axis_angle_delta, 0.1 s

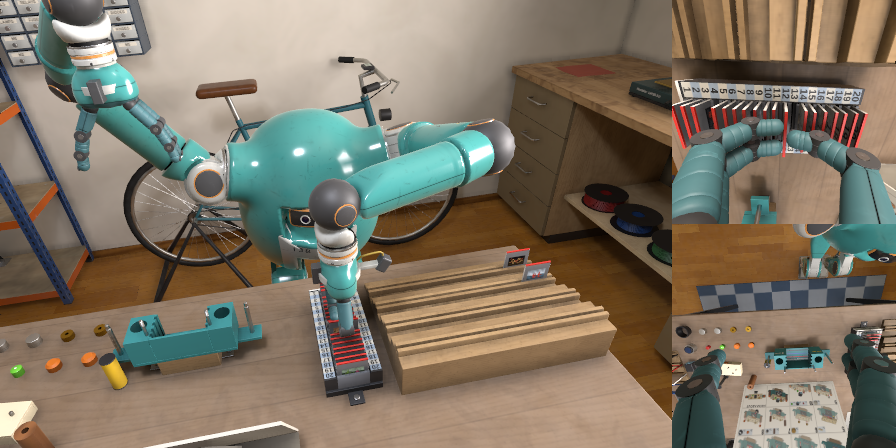R 311 -310 324, 0 0 -100, 0 100 0, 126, tips 0 -75 146, 12 74 147, -12 74 147. L 507 -2 61, 0 -1 -100, 100 -1 0, 3, tips 0 11 129, 12 -9 130, -12 -9 130. Base. Camera 1010 -64 598, -83 11 -55, 17 98 -6

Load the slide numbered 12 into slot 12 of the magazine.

left position: 0.0 0.1 0.8; gripper: 1.3; thumb: 0.0 0.5 0.0; index: 0.0 -0.6 0.0; middle: 0.0 -0.6 0.0
base: 0.0 0.0 0.0
